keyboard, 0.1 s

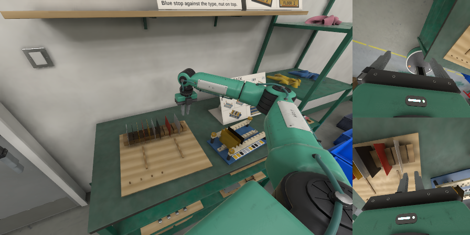R 53 462 630, 0 100 0, 93 0 36, 18. L -507 360 185, 0 100 0, 85 0 53, 110. Base. Head -32 38. Camera 623, 0 62 78, 100 0 0

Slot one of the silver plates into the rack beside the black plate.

R> a16 f6 w6
